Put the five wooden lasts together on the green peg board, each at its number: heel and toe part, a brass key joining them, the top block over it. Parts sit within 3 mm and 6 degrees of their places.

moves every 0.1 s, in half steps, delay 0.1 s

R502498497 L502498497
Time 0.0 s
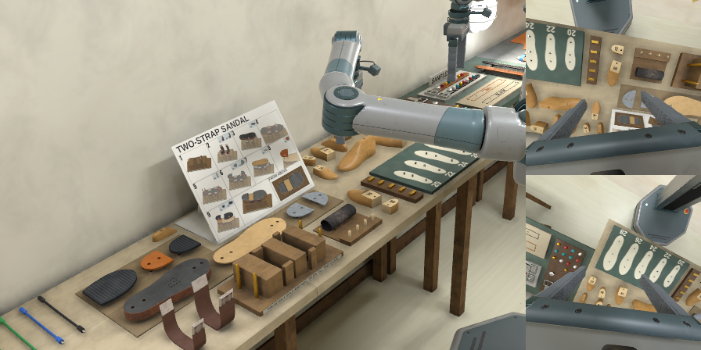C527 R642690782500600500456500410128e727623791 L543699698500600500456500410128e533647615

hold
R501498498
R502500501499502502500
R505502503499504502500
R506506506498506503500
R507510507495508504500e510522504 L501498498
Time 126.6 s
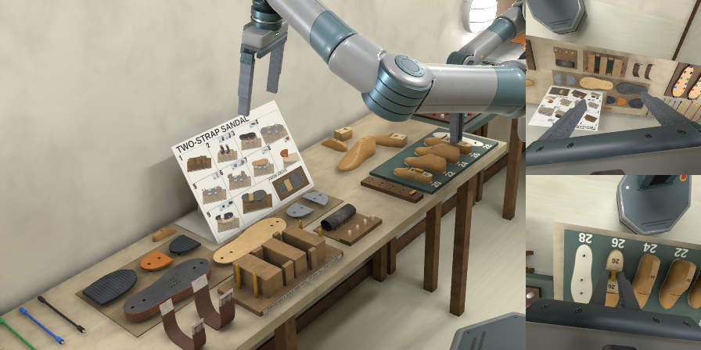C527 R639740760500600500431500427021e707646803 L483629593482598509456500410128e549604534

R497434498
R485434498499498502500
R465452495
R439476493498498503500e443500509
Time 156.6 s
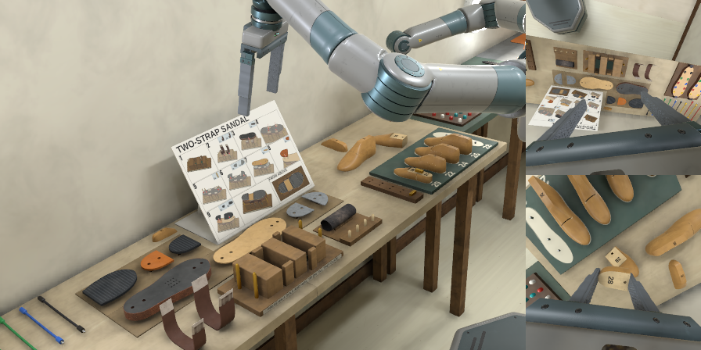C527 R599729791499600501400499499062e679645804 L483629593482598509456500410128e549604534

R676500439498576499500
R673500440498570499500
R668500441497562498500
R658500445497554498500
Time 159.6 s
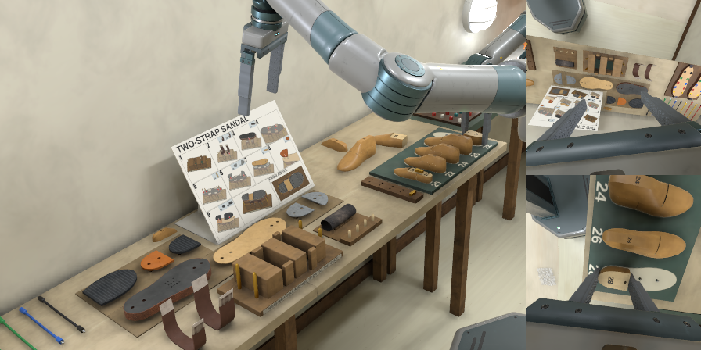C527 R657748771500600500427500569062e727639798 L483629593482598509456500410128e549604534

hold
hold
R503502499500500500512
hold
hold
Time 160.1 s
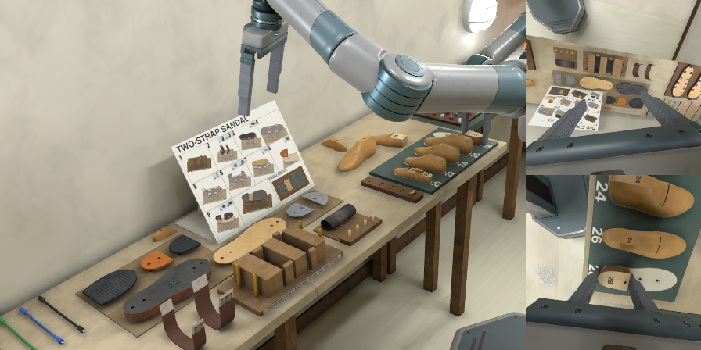C527 R657748771500600500427500568074e726639798 L483629593482598509456500410128e549604534

hold
R501490498
R501476498
R500454500
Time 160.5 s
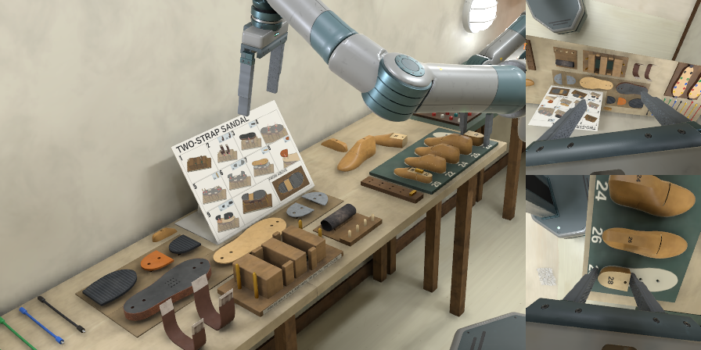C527 R658748771500600500427500568074e726639798 L483629593482598509456500410128e549604534

R500434500
R500434500
R501454498
R493476500500492500500
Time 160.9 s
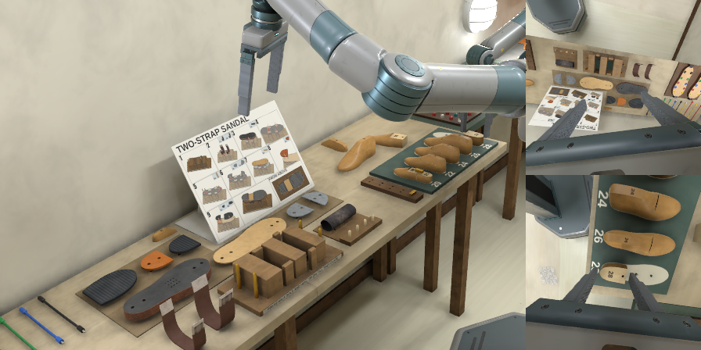C527 R657739771500600500427500569074e730635797 L483629593482598509456500410128e549604534

R481492505500482500500
R458498512500462500500
R433500517500442500500
R405498524500422500500e411534527
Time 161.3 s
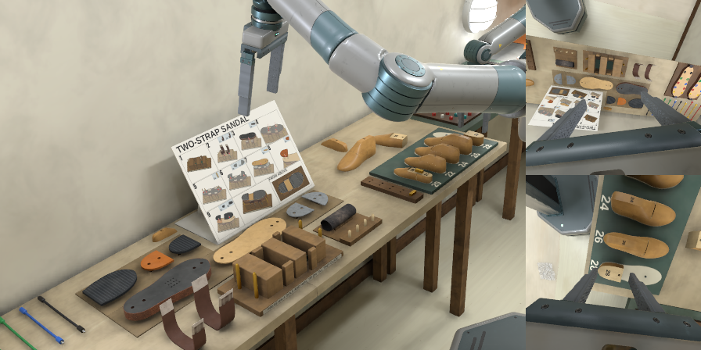C527 R654736772500600500421500561074e728636798 L483629593482598509456500410128e549604535

R380498532500408500500e388536530
R357498538500398500500e369532530
R341498541502394501500e352530524
R333498543502394501500
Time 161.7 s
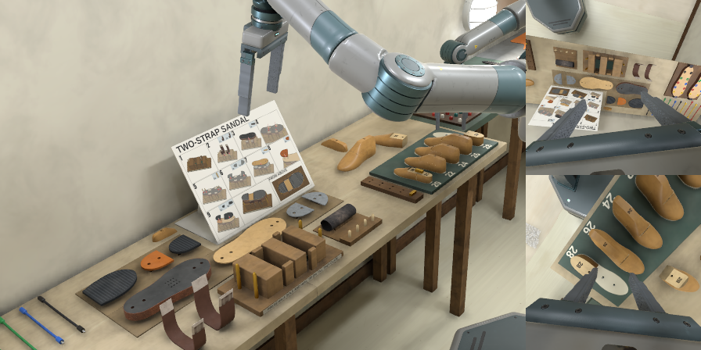C527 R634736777500600499401500513074e711642802 L483629593482598509456500410128e549604535

R334498541502394501500
R347500539502396501500
R366502535501400503500
R393506528501412503500
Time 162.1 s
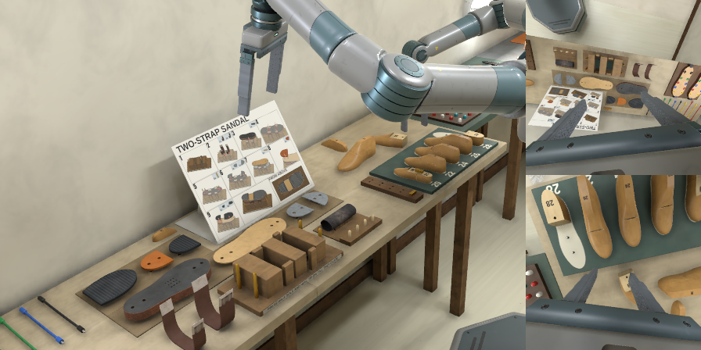C527 R605736784501600499413500450074e685646804 L483629593482598509456500410128e549604534

R419508521501428503500
R447510514502450501500
R471508508502472501500
R488504504502486501500
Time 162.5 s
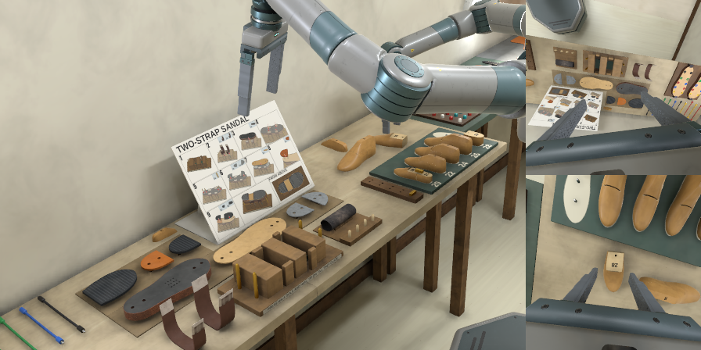C527 R589738789501600499445500417074e670648802 L483629593482598509456500410128e549604534

hold
hold
hold
hold
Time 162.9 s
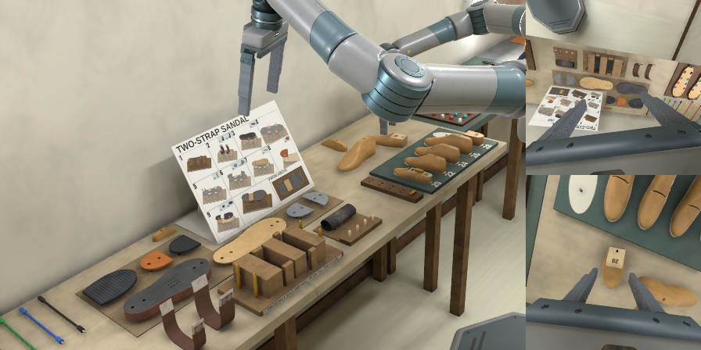C527 R587739789500600500450500413074e668649802 L483629593482598509456500410128e549604534

hold
hold
R503500499
hold
hold
R503498499
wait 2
R502520501
R502544501500502500500e487514494
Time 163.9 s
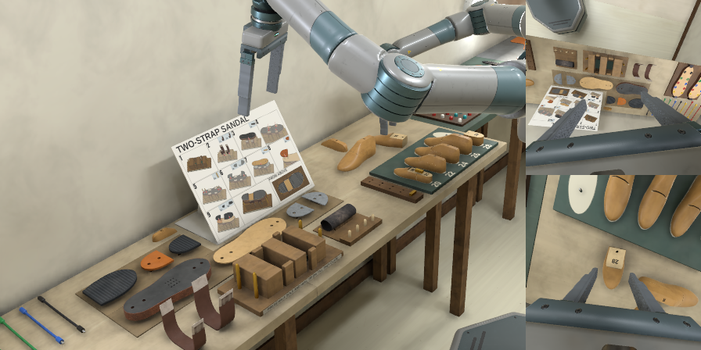C527 R587739789500600500450500413074e668649802 L483629593482598509456500410128e549604534

R502562501
R502560501
R503544499
R503524499
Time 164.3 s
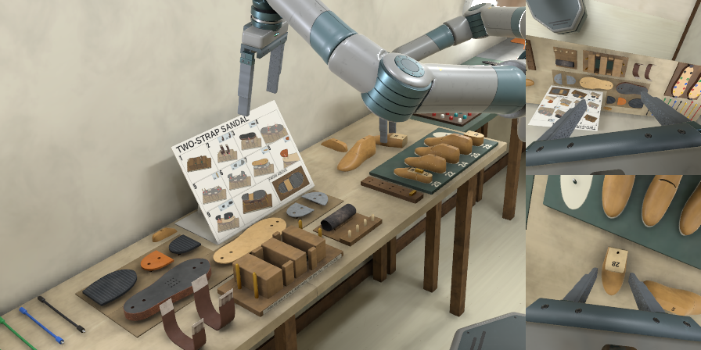C527 R587748789501600500449500414074e666652801 L483629593482598509456500410128e549604534

hold
R501502498501500503460
R501498498499500502460
R502498501500500500460
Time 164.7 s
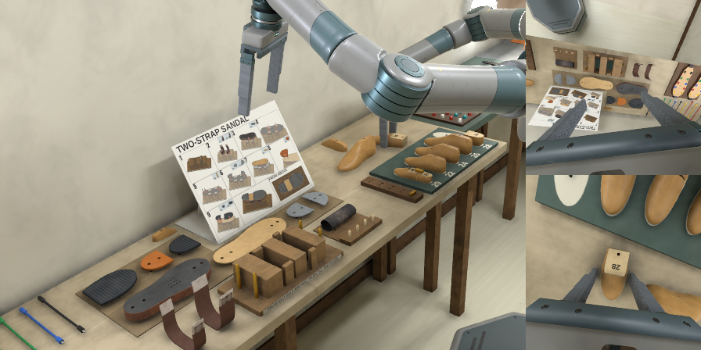C527 R587751789500600500449500414065e666653800 L483629593482598509456500410128e549604534

R502498501500500500490
R504496500500500500490
R513482498500500500490
R527462498500502500500
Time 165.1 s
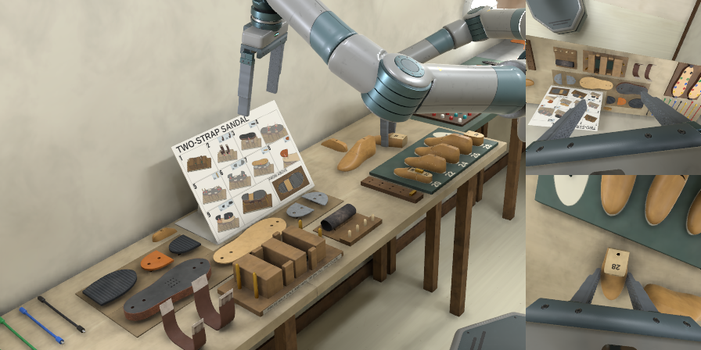C527 R587751789500600500449500414059e666653800 L483629593482598509456500410128e549604534

R555430499500506500500
R584408498500508500500
R619408498500510500500
R644428495498512499500
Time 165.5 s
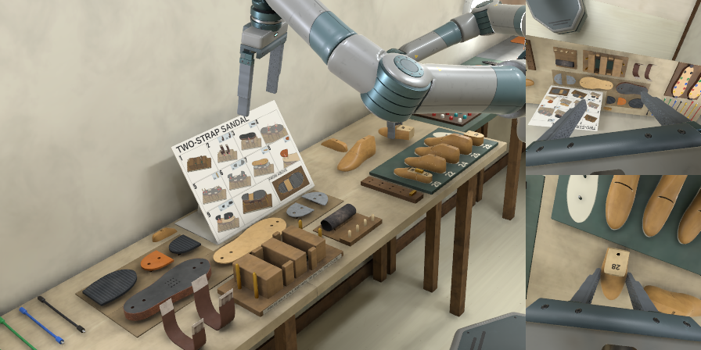C527 R595741789500600500447500415059e676648803 L483629593482598509456500410128e549604534

R661458494498514499500
R663480495498516499500
R647496494498514499500
R621504495498512499500
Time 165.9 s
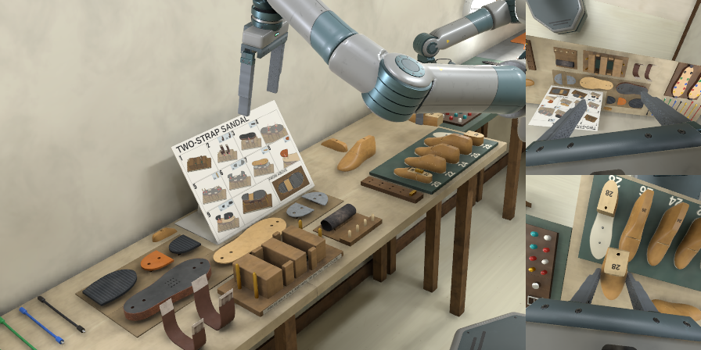C527 R621732789499600500440500420059e702641804 L483629593482598509456500410128e549604534

R583518495
R556532497499506497500
R529548499
R513556498
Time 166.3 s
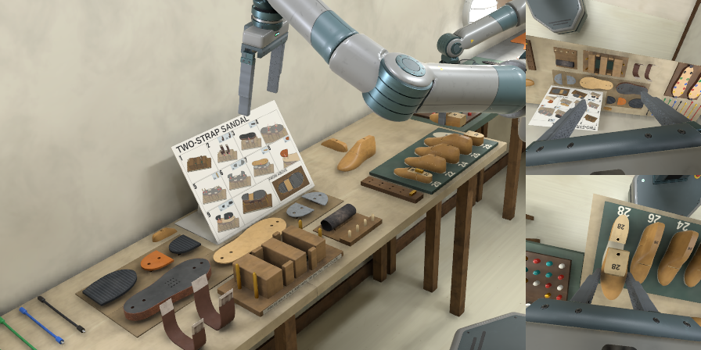C527 R638735788500600500436500423059e717639801 L483629593482598509456500410128e549604534

R503548499
R501534498
R503516499
hold
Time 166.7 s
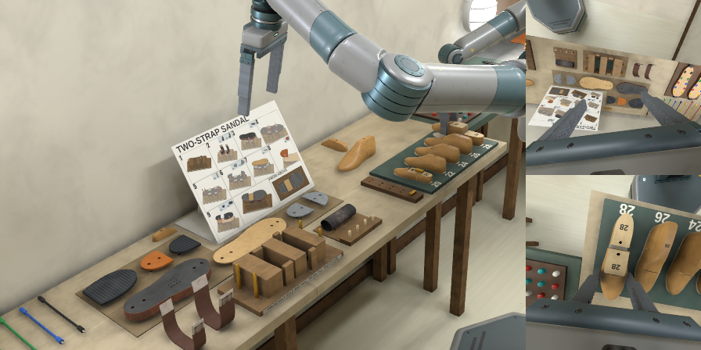C527 R639744788501600500435500424059e716641801 L483629593482598509456500410128e549604534

hold
hold
hold
R503498495
R508500491
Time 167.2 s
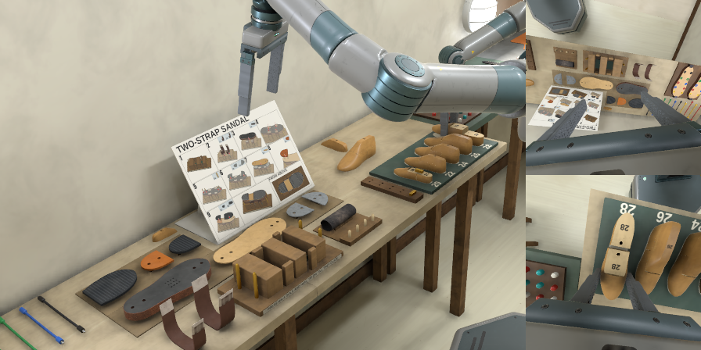C527 R640745788500600500435500424059e716641801 L483629593482598509456500410128e549604534

R508504491
R506508494
R504510498
R501512498
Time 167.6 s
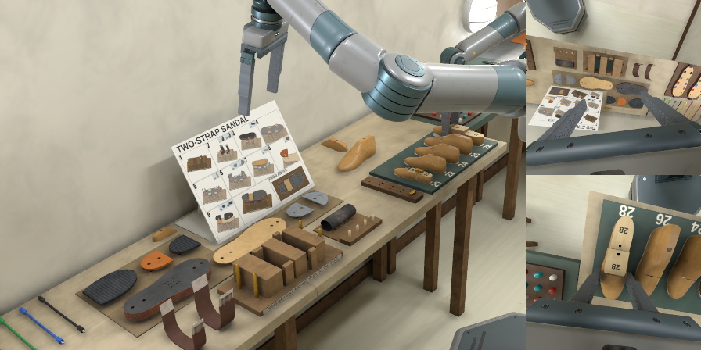C527 R640746787500600500435500424059e716641801 L483629593482598509456500410128e549604534

R501512498
R501512498
hold
hold
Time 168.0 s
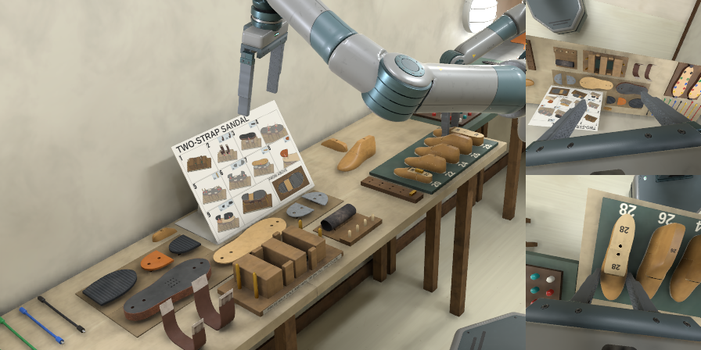C527 R640748787501600500435500424059e715642801 L483629593482598509456500410128e549604534

hold
hold
R501500498500498500512
hold
hold
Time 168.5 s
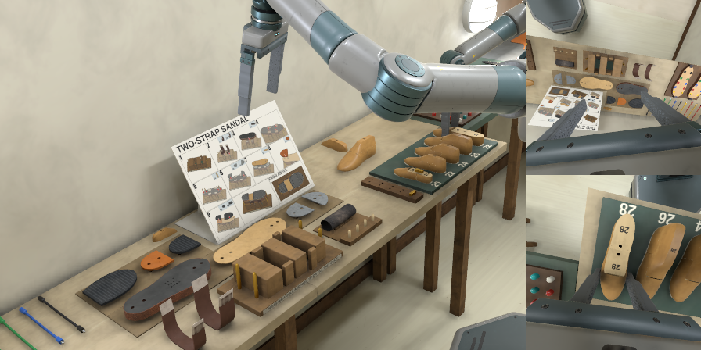C527 R640748787501600500435500424070e715642801 L483629593482598509456500410128e549604534

hold
R501490498
R500476500
R500450500
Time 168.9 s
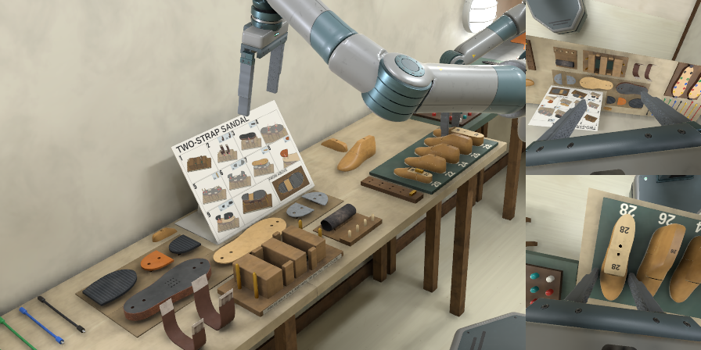C527 R640748787501600500436500423071e715642801 L483629593482598509456500410128e549604534

R503422499
R503414499
R501426498
R497452489500498500500
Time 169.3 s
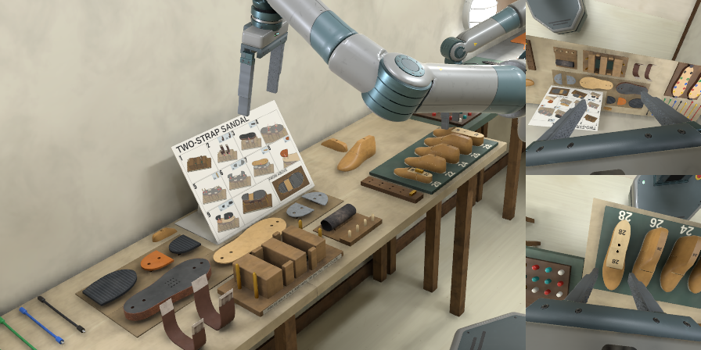C527 R640735787500600500436500423071e719639801 L483629593482598509456500410128e549604534

R490478478500492500500
R477492453500484500497e463506510
R464498429500474500500e441510515
R449498403500464500486
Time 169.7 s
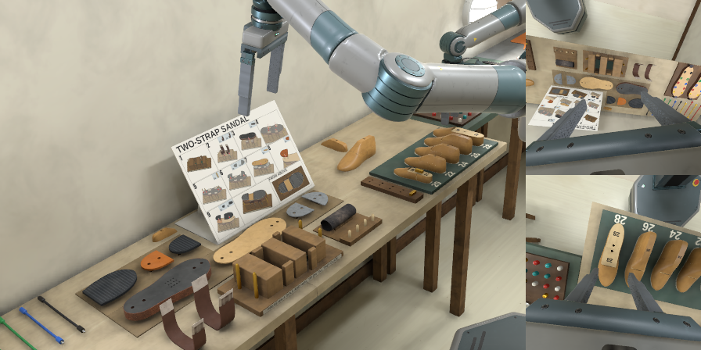C527 R638731782500600500441500420068e718638801 L483629593482598509456500410128e549604534

R437498377500454500500
R427498356500442500486
R419498345500432500500
R418500339500422500487e309542493
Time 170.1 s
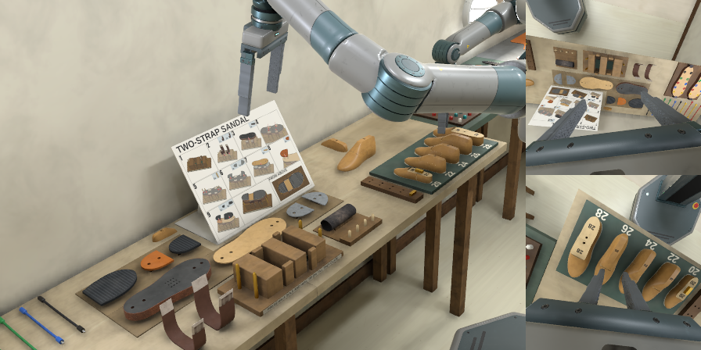C527 R626731760500600500467501406041e699643804 L483629593482598509456500410128e549604535

R419500338497414501500e299536475
R419498338497410501496
R418498339499412502500
R417498341499418502500
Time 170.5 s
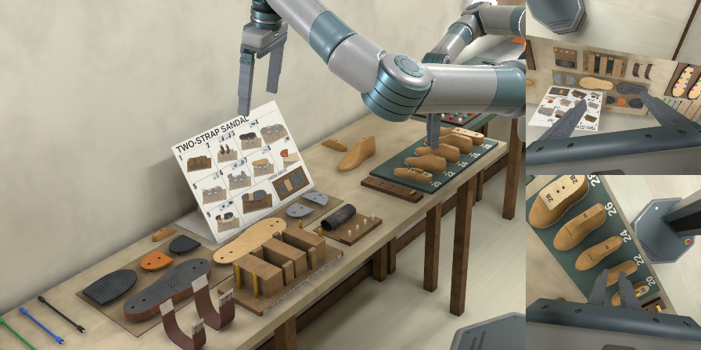C527 R612731732500600500518500402024e665650801 L483629593482598509456500410128e549604534

R420500340499426502500
R425508351500438500500
R433520365500448500500
R444532388499458502500
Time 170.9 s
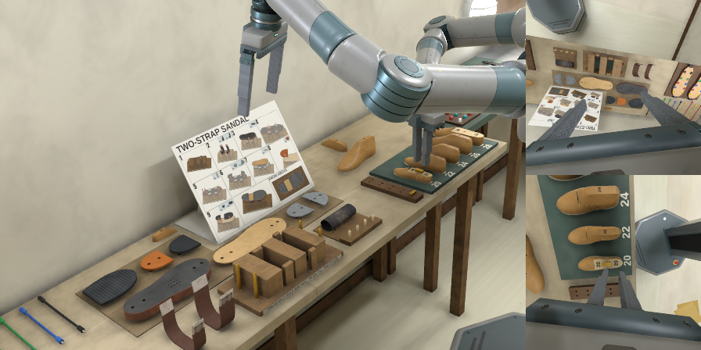C527 R597732704500600501558500419024e631655785 L483630592482598509456500410128e549604534

R459542414497468501500
R474542444497478501500
R486532470
R494520487
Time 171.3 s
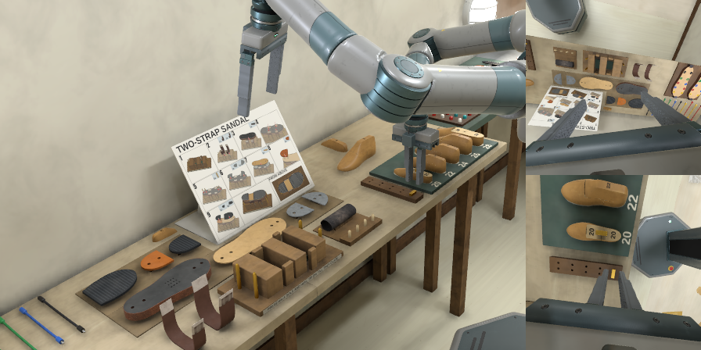C527 R590739690501600500573500431024e615660770 L483629592482598509456500410128e549604534

R500510496499498502500
hold
hold
hold
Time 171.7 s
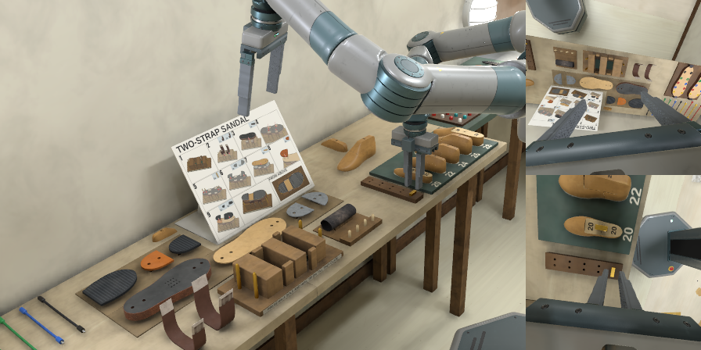C527 R589741688500600500574500432024e614662769 L483629592482598509456500410128e549604534

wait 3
R503496502
hold
hold
R502500501
hold
R502502501
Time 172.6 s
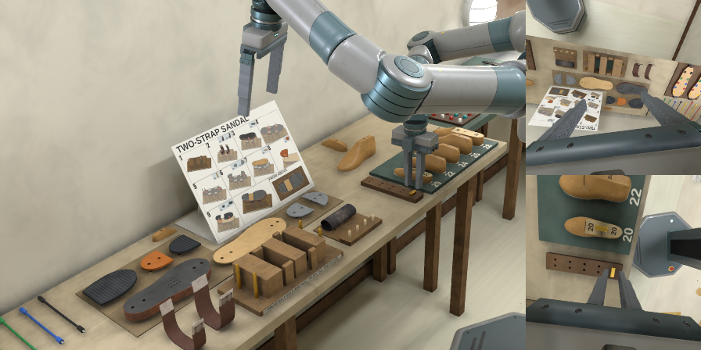C527 R589741689500600500574500432024e615662769 L483629592482598509456500410128e549604534

R501514498
R501526498500502500500
R501532498
R503528499
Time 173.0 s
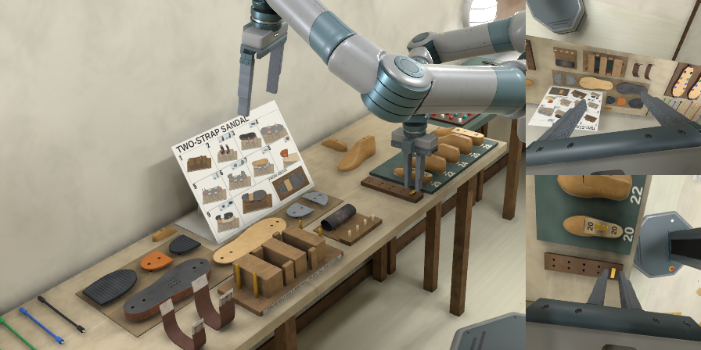C527 R589743689500600500574500432024e615663768 L483629592482598509456500410128e549604534

R502520501
hold
R502502501
R503500499500500500476
